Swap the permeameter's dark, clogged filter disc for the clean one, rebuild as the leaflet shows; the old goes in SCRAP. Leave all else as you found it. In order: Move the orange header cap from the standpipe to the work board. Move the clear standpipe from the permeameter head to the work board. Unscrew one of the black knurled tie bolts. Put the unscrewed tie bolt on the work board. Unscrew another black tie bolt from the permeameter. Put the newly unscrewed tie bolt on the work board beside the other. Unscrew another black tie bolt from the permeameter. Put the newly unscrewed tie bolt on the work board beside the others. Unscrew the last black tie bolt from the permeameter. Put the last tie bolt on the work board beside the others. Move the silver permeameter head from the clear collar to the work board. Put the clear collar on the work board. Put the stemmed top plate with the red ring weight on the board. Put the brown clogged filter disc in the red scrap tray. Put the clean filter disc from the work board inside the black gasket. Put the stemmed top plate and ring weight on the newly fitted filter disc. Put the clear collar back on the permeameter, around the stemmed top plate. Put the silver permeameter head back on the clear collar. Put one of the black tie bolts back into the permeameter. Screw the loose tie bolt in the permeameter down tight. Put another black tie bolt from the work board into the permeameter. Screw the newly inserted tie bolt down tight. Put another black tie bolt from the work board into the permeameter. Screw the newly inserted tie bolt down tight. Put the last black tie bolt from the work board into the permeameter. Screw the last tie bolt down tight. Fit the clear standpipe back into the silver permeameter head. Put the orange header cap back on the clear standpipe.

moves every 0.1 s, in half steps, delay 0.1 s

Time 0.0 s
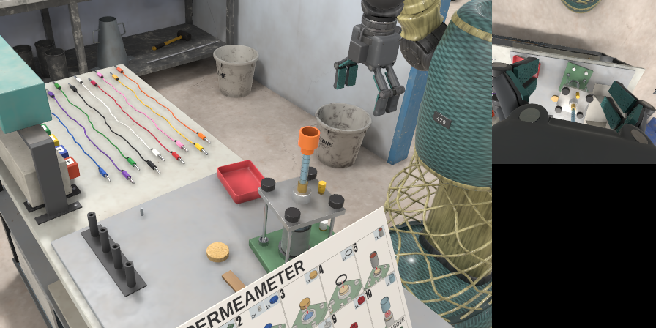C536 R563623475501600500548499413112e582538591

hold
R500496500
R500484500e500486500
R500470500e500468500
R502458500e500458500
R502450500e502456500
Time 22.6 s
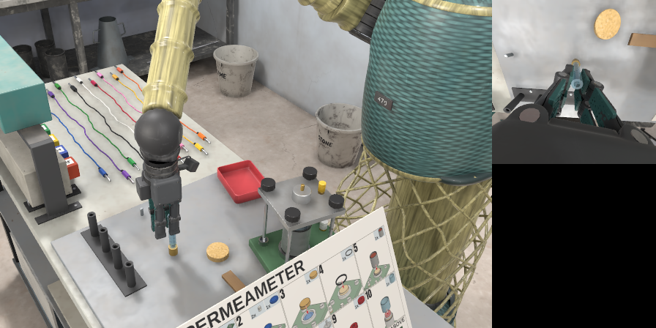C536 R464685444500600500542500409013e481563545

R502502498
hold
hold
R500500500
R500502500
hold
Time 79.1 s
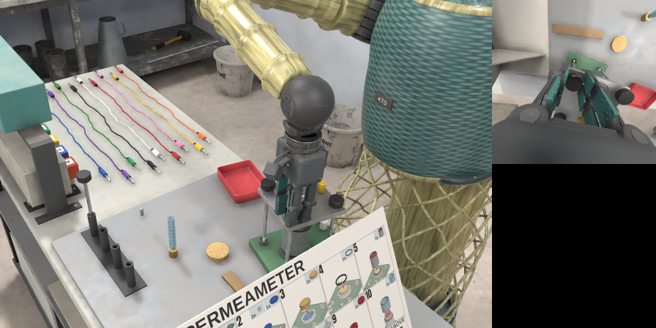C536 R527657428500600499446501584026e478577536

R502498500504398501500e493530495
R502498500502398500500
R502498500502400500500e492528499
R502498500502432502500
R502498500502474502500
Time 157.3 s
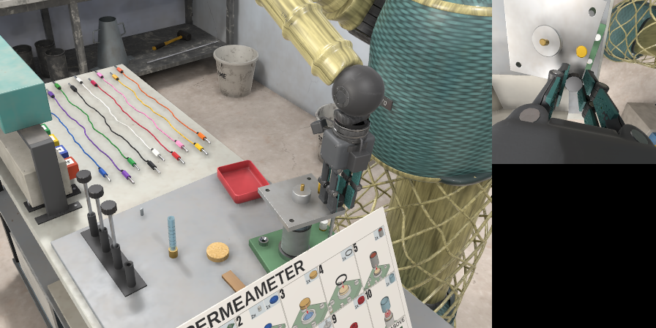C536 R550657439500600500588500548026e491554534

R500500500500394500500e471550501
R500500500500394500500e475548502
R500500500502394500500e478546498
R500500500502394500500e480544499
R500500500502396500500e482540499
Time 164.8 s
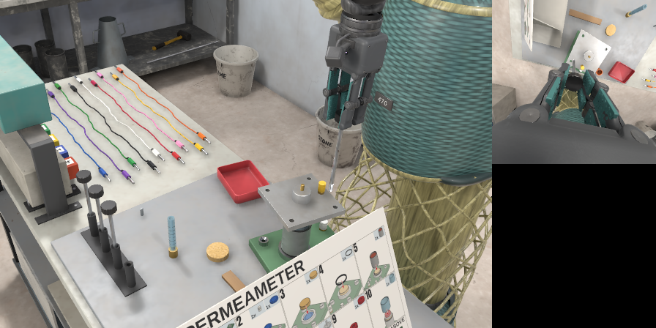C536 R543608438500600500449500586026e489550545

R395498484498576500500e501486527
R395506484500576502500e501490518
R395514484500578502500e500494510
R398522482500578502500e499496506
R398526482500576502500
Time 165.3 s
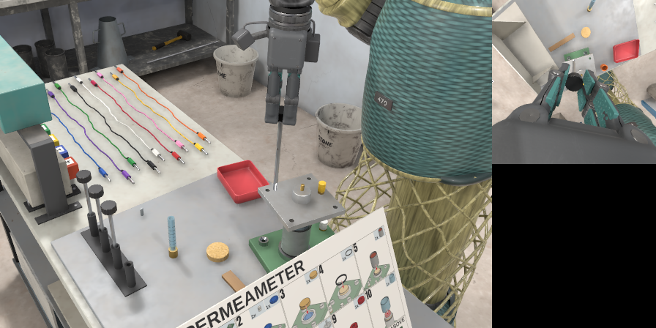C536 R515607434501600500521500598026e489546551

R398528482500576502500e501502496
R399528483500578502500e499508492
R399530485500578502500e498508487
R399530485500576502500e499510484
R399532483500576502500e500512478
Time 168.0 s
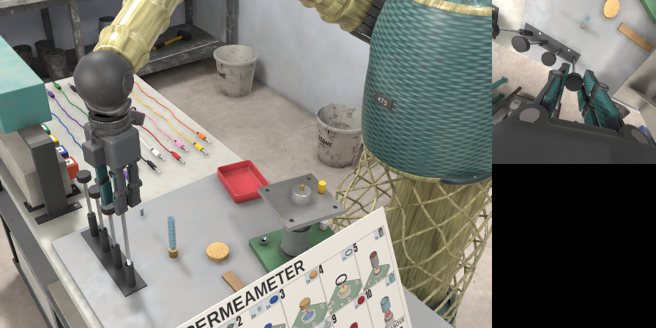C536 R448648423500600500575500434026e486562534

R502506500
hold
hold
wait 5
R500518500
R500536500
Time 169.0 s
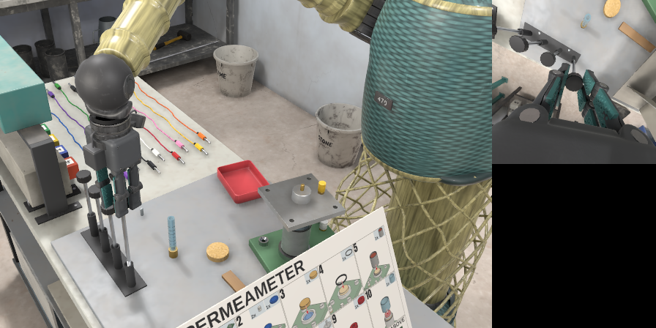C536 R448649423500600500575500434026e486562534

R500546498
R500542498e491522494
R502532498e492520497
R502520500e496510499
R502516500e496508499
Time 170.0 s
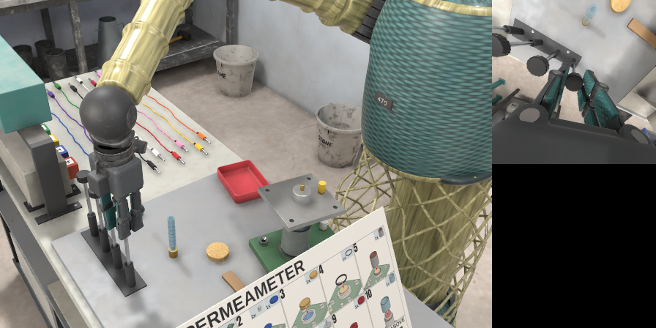C536 R448663423500600500575500434030e484568533

hold
hold
hold
hold
hold
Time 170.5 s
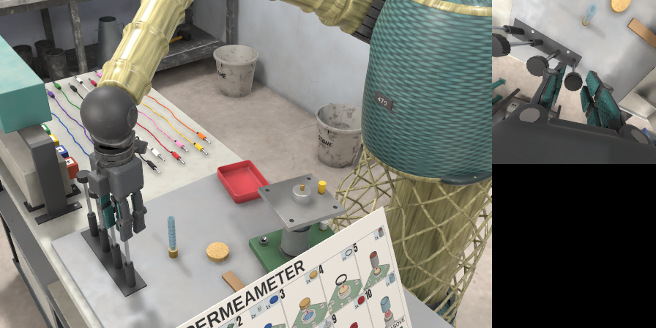C536 R448663423500600500575500434037e484568533

R500476500
R504448501500500500522
R518422503500504500500e514460515
R535412508500510500500e519448521
R558422516500512500500e523436528
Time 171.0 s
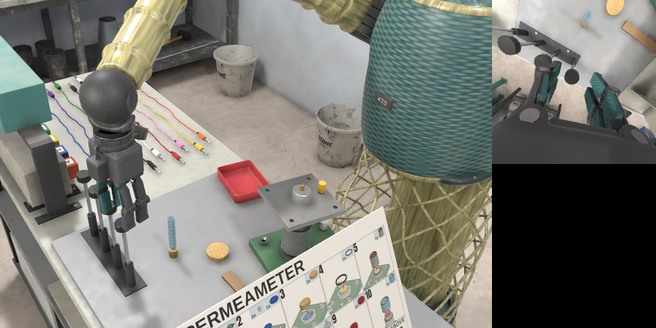C536 R449653423500600500575500433060e486563534

R579436522500512500500e525432533
R593450524500510498500e527434533
R599460523500510498500e529440529
R603470526502512498500e532444528
R605476526502512498500e532446526
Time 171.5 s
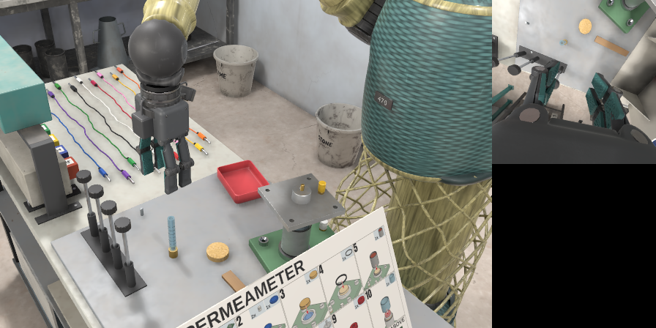C536 R471636429500600499567500426059e493545543

R605478526500512500500e534448524
R605480528500512500500e537450523
R605482528500512498500e539452519
R605484526500512498500e540454515
R607492525500512498500e541458511
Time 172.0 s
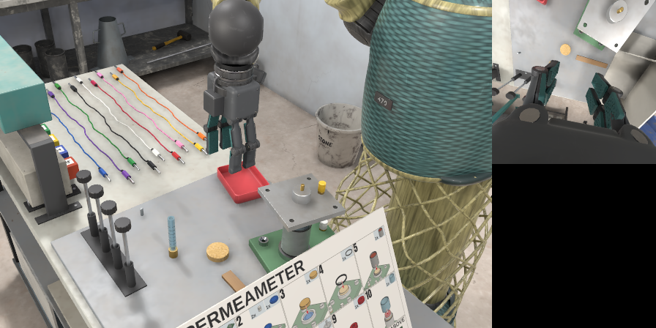C536 R499630436499600500558500418059e504530550

R607502527500512498500e542462505
R603518526500510498500e539468497
R594536522500510498500e535476488
R570554516500512498500e524490476
R543562509500512498500
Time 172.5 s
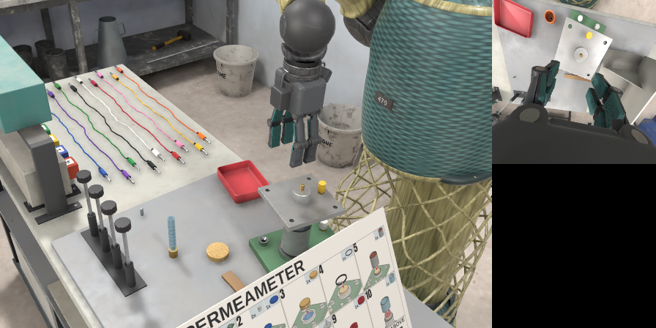C536 R527633443499600500549500413059e515520550

R519556505500508498500
R506540501500506498500
R502520500
hold
hold
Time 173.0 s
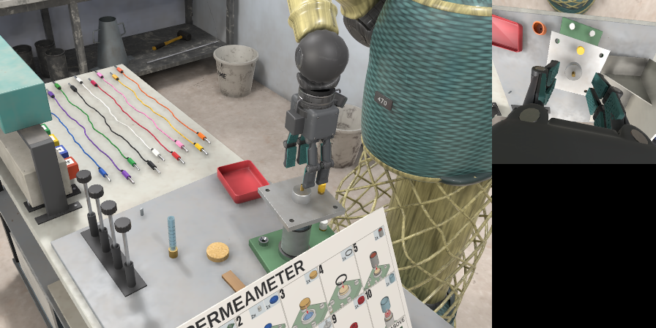C536 R533645445500600500542500409059e518520544

hold
hold
R500522500500500500492
R500546500e492516478
R500556500e490520474
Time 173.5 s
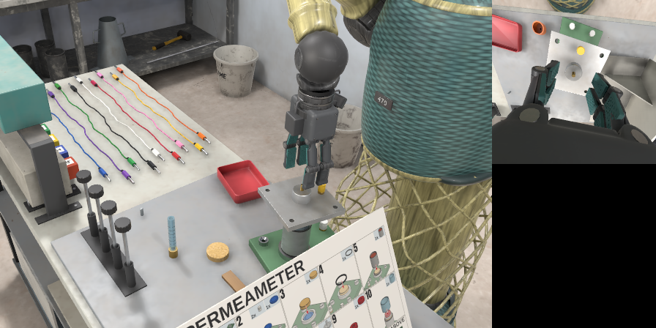C536 R533647445500600500542500409057e517520543

R498550500e494516475
R500536500e498512479
R502522500e500506488
Re501502494
R500502500
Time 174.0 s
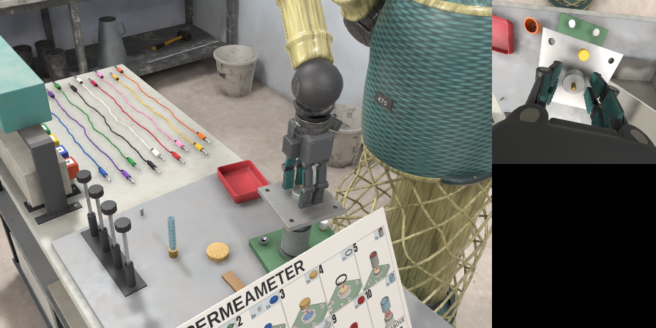C536 R533658445500600500542500409051e516525537

R500500500500500500476
hold
hold
hold
hold
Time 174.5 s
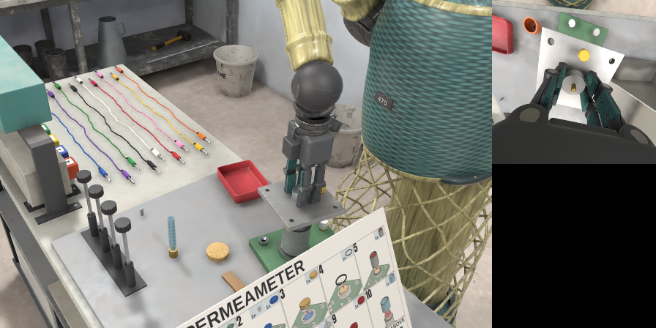C536 R533659445500600500542500409035e516525537

hold
R500482500
R498462502
R488444508e497484538
R473438518e489486551
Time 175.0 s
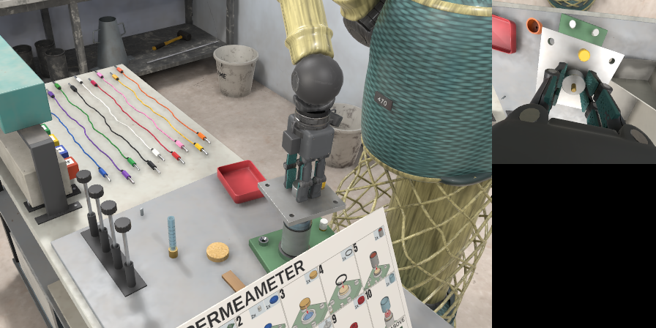C536 R533654445500600500542500409035e516523539

R446458531e476494559
R425484544e465506561
R414510552e460514558
R412524554e459520552
R414532552e460524546
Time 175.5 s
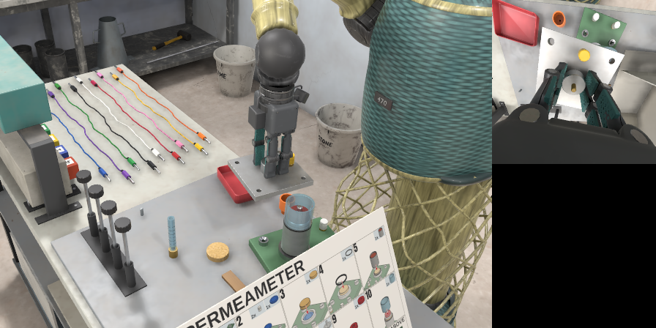C536 R515649456501600500542499409035e509523554

R416538550e461526540
R418544549e461528536
R423550547e462532530
R427560544e462536522
R434568541e463540514
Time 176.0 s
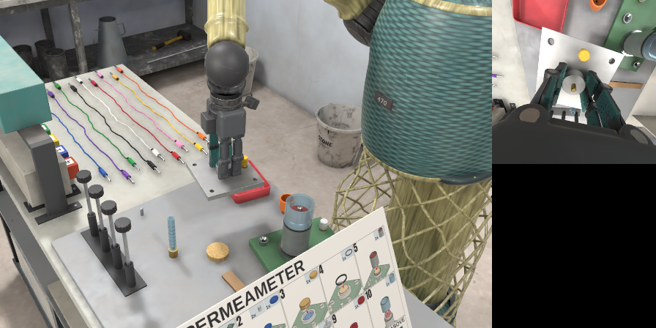C536 R492663470501600500542500409035e497531566

R444580533e465542500
R457588525e468546484
R475588514e473544471
R491580505e480540464
R500562500e485532467
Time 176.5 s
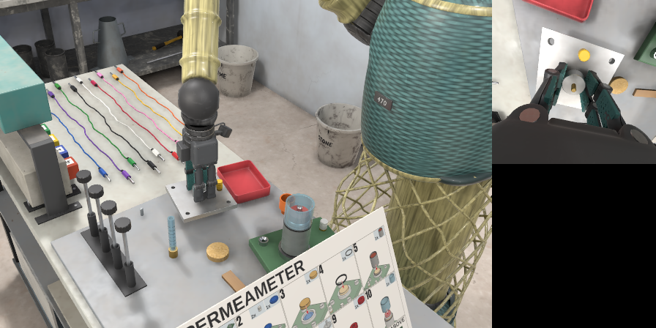C536 R480687477501600500542500409035e487544565

R504544499
R502530500
R502518498
R502506498
hold
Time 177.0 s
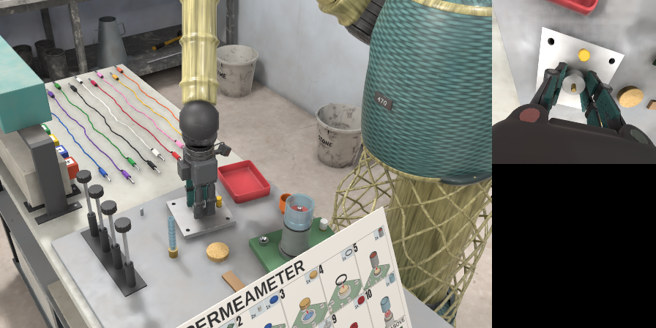C536 R480698477500600500542500409035e485550558

hold
R502500500500500500516
hold
R500498500
hold
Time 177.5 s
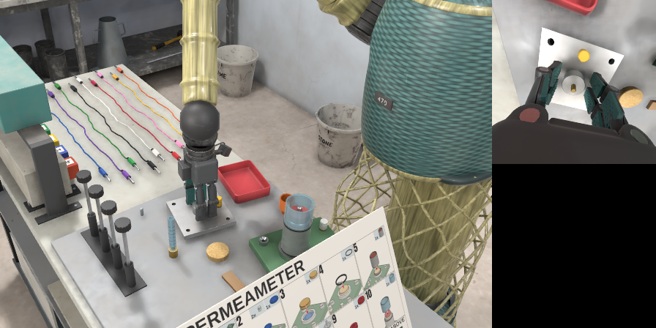C536 R480698477500600500542500409051e485550558

hold
hold
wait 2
R502474500
R502446498e512474526
R509420495e518462538
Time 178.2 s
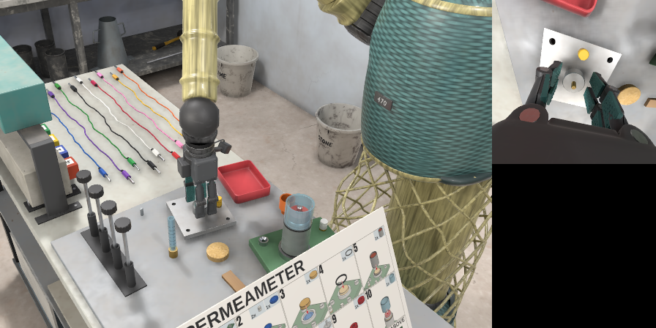C536 R480694477500600500542500409052e485548559

R517406493500500500533e524456537
R534406480e531452520
R557416465e537454498
R573428456e540458481
R579440453e539464472
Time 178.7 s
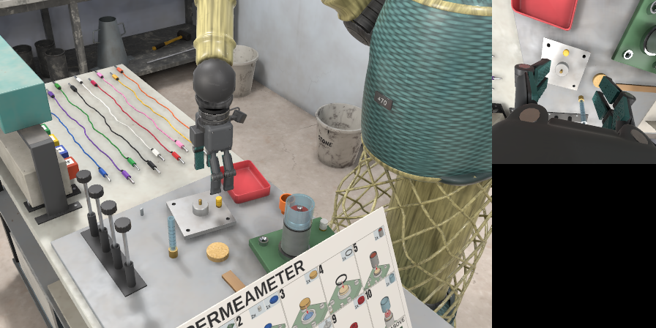C536 R490670471500600500542500409085e493536565

R584448452e539468464
R586454448e539470460
R587458446e540474456
R588464446e540478454
R590470447e543482451
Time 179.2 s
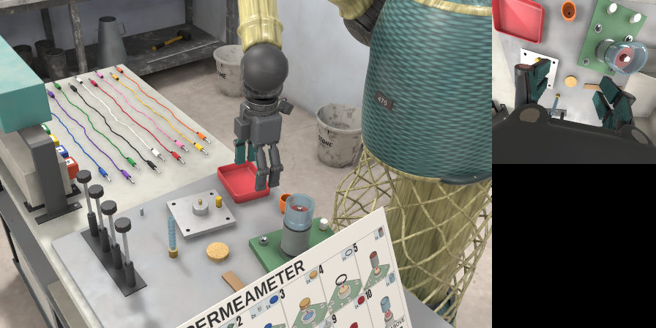C536 R513656457500600500542500409084e505527555

R588478448e541486448
R575496456e533494449
R557512465e522502453
R532526479
R510530492
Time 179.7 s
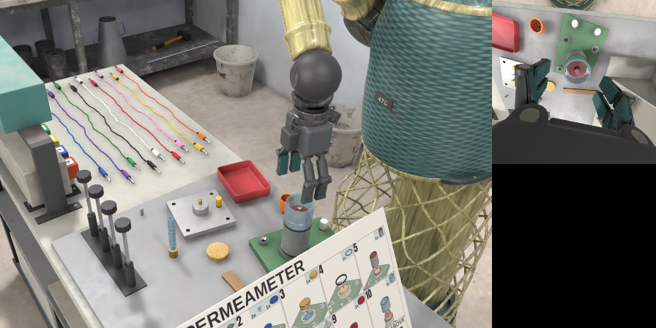C536 R533655445500600500542500409084e515523541

R502520500
hold
hold
hold
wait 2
R498520500500500500489
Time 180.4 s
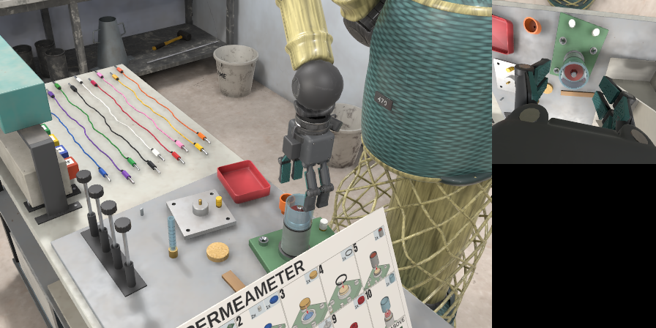C536 R533658445500600500542500409084e516525537

R498542498
R498550498e495520471
R500544498e494520475
R500532500e497514481
R502518502e500508488
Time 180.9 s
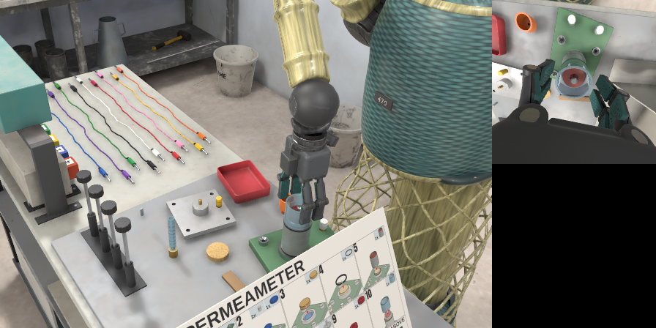C536 R533668444500600500542500409074e514529532

R500508500
R500502500
hold
R500498500500500500481
hold
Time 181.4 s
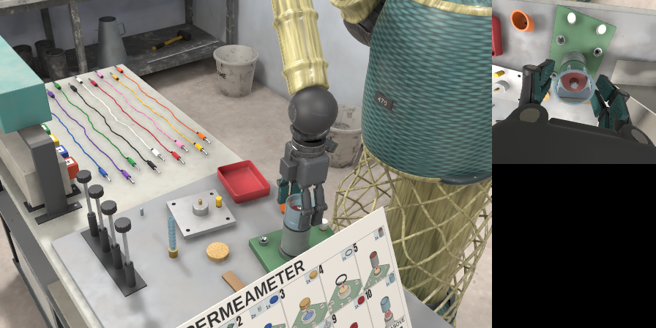C536 R533671445500600500542500409074e514529530

hold
hold
hold
hold
R502488500
R502472500
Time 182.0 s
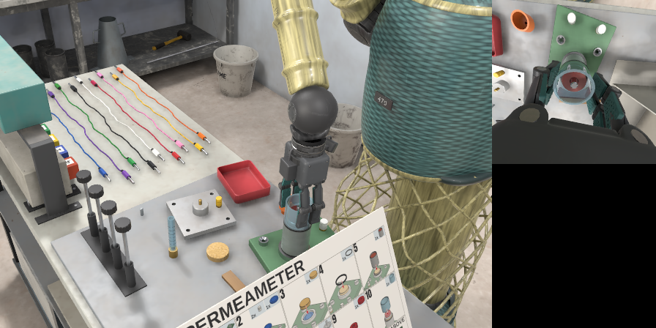C536 R533670445500600500542500409057e514530530

R502452500
R500440500e500480535
R490440496e496486534
R477450490e492494525
R453474478e480512511
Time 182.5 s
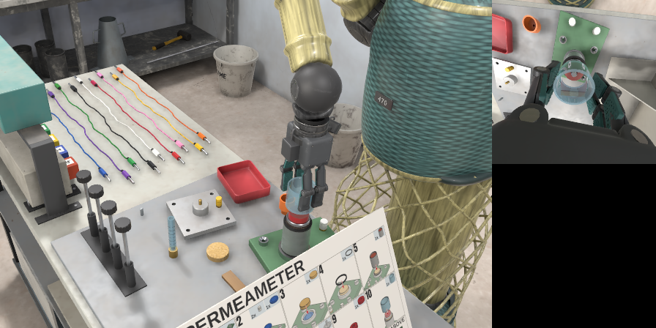C536 R532658444500600500542500409057e515525537

R427500465e466532494
R412524458e461546481
R406536457e460552475
R408542458e460556471
R410548458e463560469
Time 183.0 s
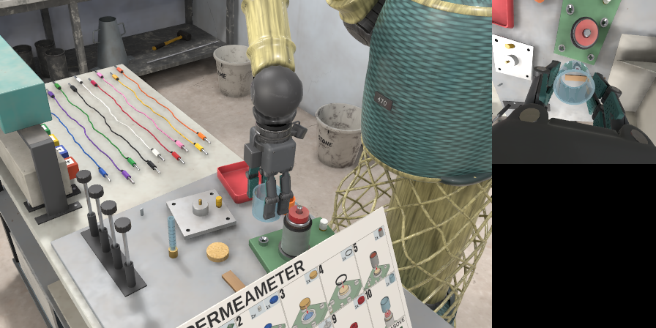C536 R513659435501600500542500409057e506534536

R414556459e465564466
R419564462e468566464
R427574467e470570462
R436582471e474572463
R453588478e480568466
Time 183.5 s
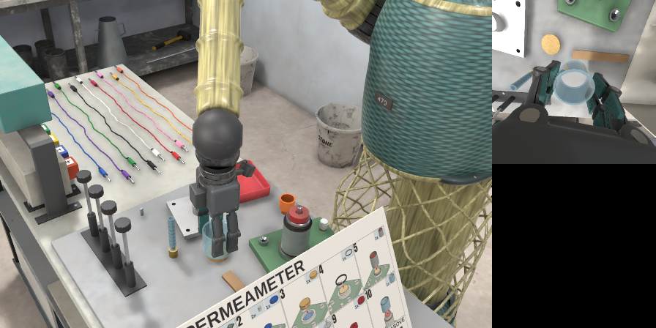C536 R490675425501600500542500409057e496552527

R470586485e485558469
R485572491e490544476
R496552497e495530483
R500536500e498518489
R500522500e499512492
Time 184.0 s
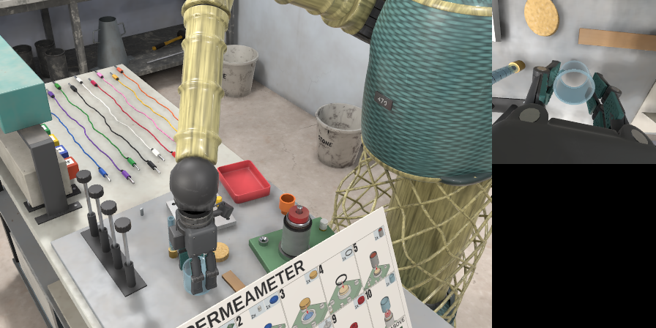C536 R482696422501600500542500409057e492568519

R500510500e501504496
R502504500e500502498
Re500502498
hold
R502502498500500500517
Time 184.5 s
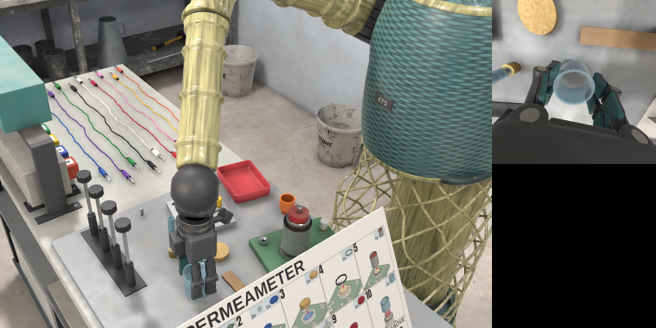C536 R482699422500600500542500409057e492569518

hold
R502500500
hold
R500498500
hold
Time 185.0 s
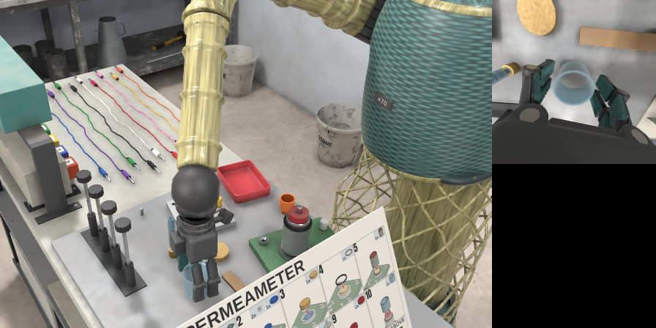C536 R482699422500600500542500409074e492569518

hold
R500476500
R502448500
R506420503e508454524
R515408507500500500471e509448530
R532408516e517438533
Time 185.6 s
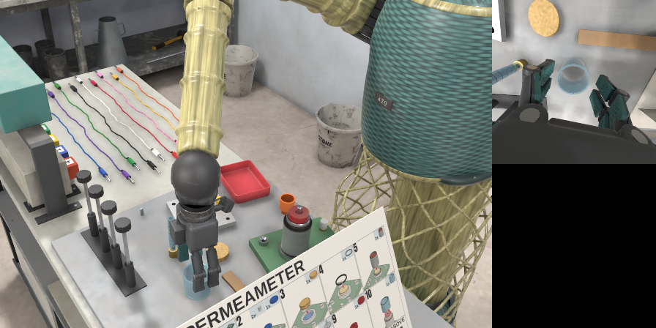C536 R482689422500600500542500409074e493563521

R550416525e524432535
R568426530e529432533
R577434534e531434532
R581444538e531438532
R585450539e533440530
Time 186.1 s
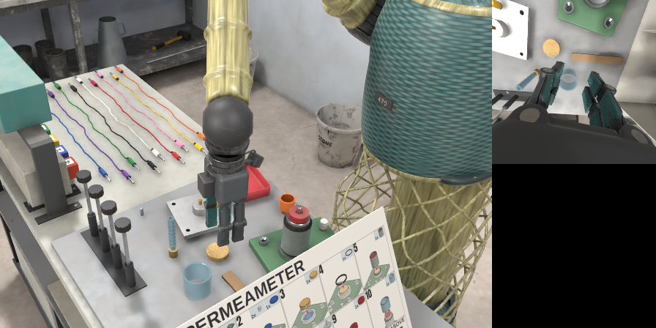C536 R497666428500600499542500409045e500544531

R589454540e536444527
R590460540e538448527
R590468540e537454523
R585476539e535460518
R571494533e527472507
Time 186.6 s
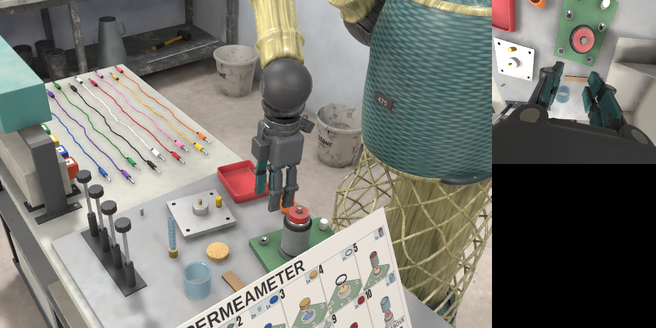C536 R521654439499600499542500409045e511528538

R555514524e519486495
R530528513e508500487
R511530506e498510486
R502518500
R500506500
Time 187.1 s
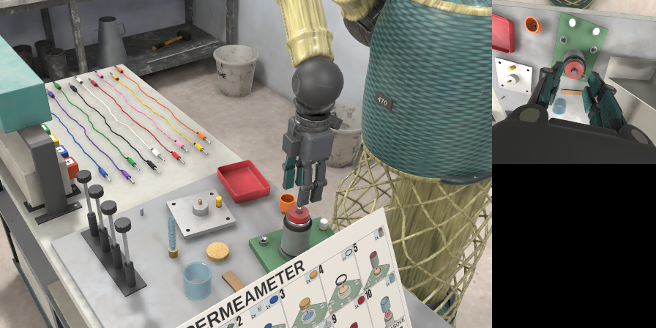C536 R533658445500600500542500409045e516524538

hold
hold
hold
hold
R502518500500500500480
R502536500
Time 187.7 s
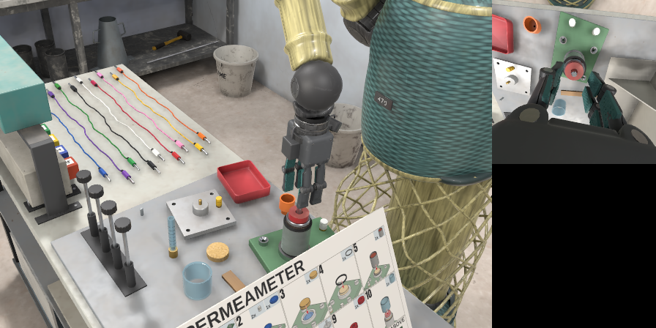C536 R533659445500600500542500409044e515525537

R500540498
R500534498
R500524502e496512485
R500516502e495510493
Re499504496
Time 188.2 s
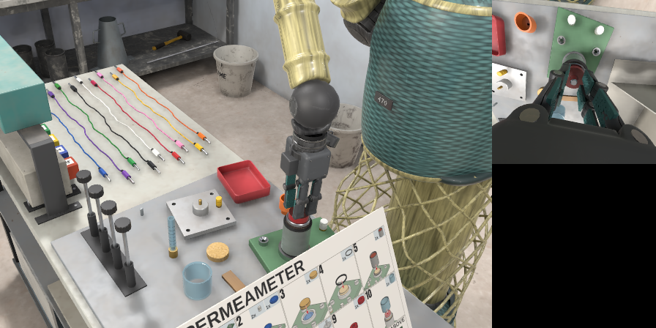C536 R533668445500600500542500409025e515528532

hold
R502498500500500500475
R502500500
hold
hold
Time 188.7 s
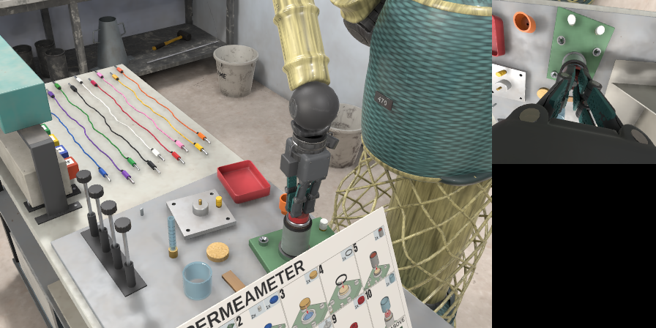C536 R533668445500600500542500409005e515528531

hold
hold
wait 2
R498480502
R494462509
R480462531e489482549
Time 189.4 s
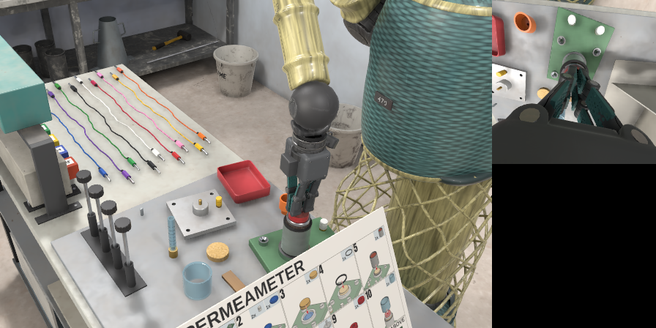C536 R533667445500600500542500409004e515528532

R464474555e479486563
R451494573e474490571
R445512582e470498568
R448534580e471506552
R453554571e473514530
